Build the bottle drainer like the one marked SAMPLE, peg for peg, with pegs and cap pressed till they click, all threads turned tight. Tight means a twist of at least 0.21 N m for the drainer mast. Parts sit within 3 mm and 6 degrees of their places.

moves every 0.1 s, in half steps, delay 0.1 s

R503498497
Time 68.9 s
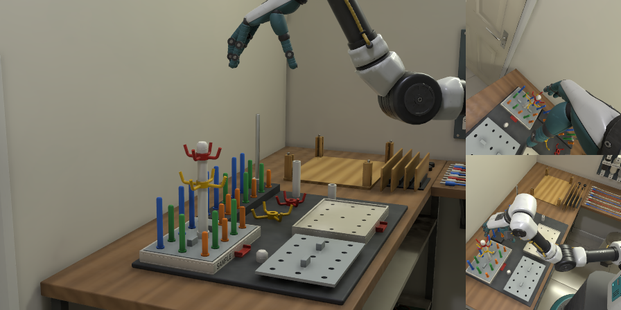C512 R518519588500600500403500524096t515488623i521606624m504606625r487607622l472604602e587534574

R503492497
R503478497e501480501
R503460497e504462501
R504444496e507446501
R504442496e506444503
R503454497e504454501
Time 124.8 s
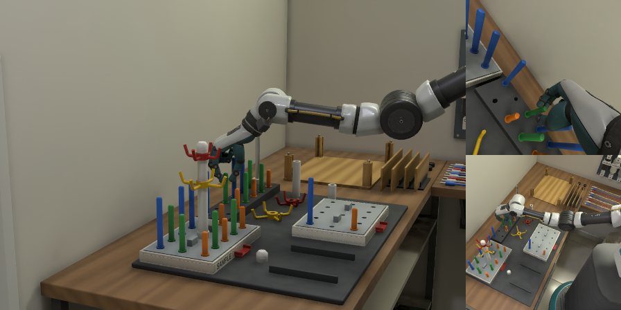C512 R499599676495599511400494507008t515534624i524556625m506558625r490540566l479539559e600553642

Rt500502500m501500500
Rt500505498i499497499m500498499r500500499
Rt501511496i499494498m500495497r500500497l500500498
Rt502516494i498492497m499492496l501500497
R503486497t501509497i499495498m500495497r500500497
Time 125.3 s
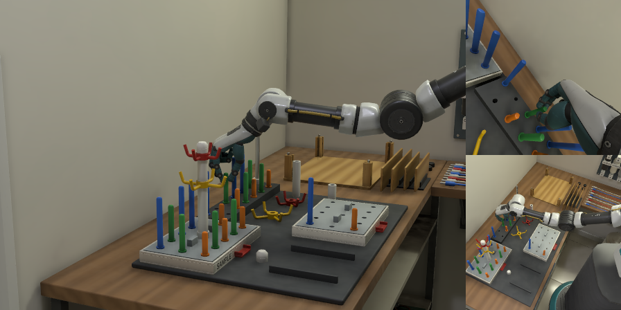C512 R499599676495599511400494507004t515537624i524555625m506557625r490540564l479539558e600553642

R504466498t501509497i499495498m500494498r500500497l501501497
R510450495500496500500
R521446490500486500500r500500497l500500498
R540452480501474499500r500500497l500500498
R563456471501468499500t501511497i499495498m499494497l500500498
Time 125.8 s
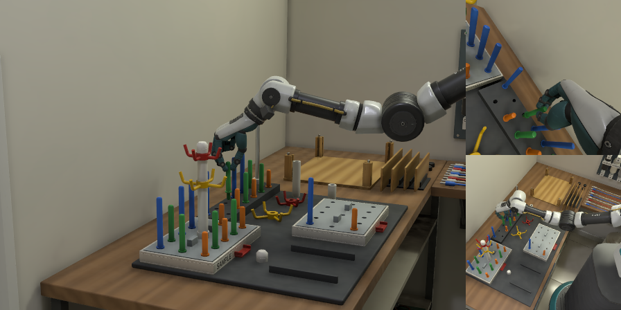C512 R503590675494599511400494498004t515537624i524555625m507556625r490540560l479540554e604556645

R578456461500464500500t501512496i499494498m499493497r500501497l500501498
R592456455499462499500t501514495i498493497m499493496l500501498
R602458448499460499500t501515495m499492496
R606464443499458499500r500501499l500501499
R607470439499458499500i499493498
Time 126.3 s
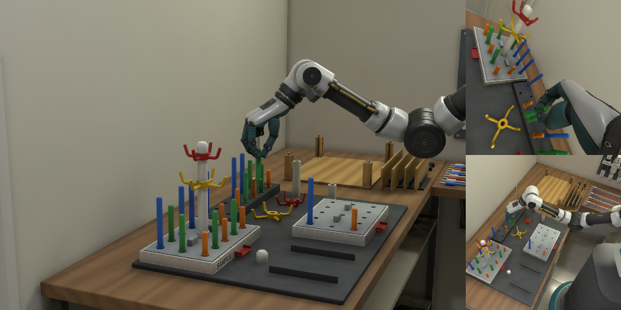C512 R525580664491599509406494466003t515537624i523554625m505556625r490541557l478541551e622568656

R607476439499458499500
R604484439499458499500r499501499
R603492438500458497500
R606498435498458496500
R604504433497460497500
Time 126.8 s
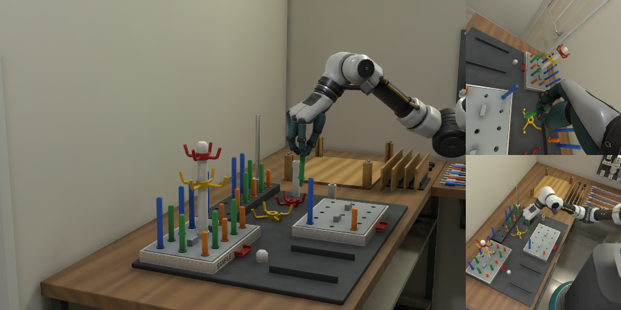C512 R551577649489599506424495435002t515538624i524553625m505556625r490542556l478542551e643568672

R603512435499462499500
R600520435499462499500
R592528438499460499500
R569538450497462497500
R546544466499466499500
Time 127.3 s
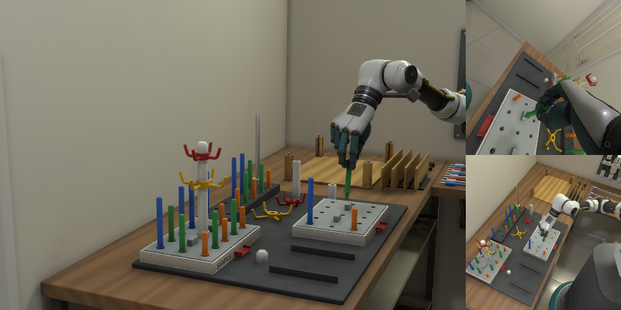C512 R575583635488599502449496414002t515538624i524553625m505556625r490542556l478542551e661560684

R521544481499478499500
R505538491499488499500t500509497i499496499m501494498r500501500
R500522497
R500508497
Rm500493497
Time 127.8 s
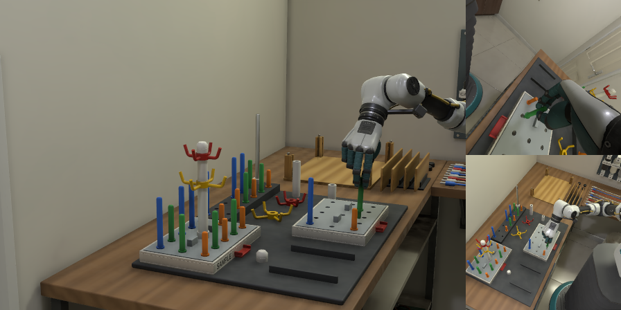C512 R578591633488599500459495409003t515537624i524553625m506557626r490543556l478542551e663564680

Rt500508497i498497498
Rt500507498m499494497
Ri499498499
Rt501509497i499497499
Rt501510497m500494497
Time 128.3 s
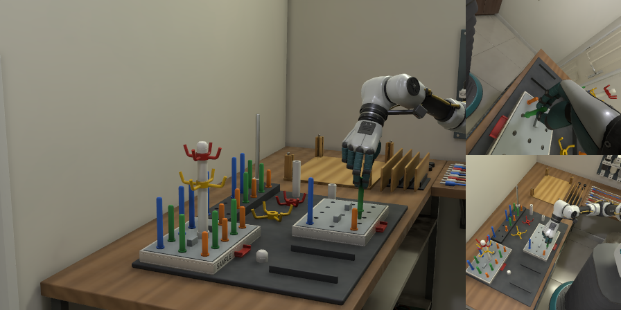C512 R578591633489599500459495409003t515537624i523554625m506556625r490543556l478542551e663564680

Rt501511496i499495498m500493497
hold
hold
R496498496
hold
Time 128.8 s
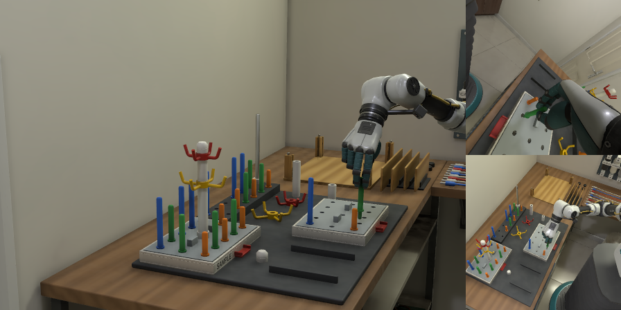C512 R578591633489599500459495409003t515537624i524553625m506556625r490543556l478542551e663564680

hold
R499498499
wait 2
R500502494
R501504493
R501506493
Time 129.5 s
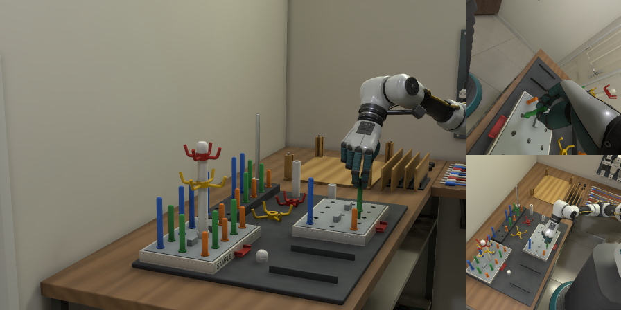C512 R577591633488599500459495409003t515537624i524553625m506556625r490543556l478542551e663565679

R500506494
R498510496
R500512497
R499520499
R499524499
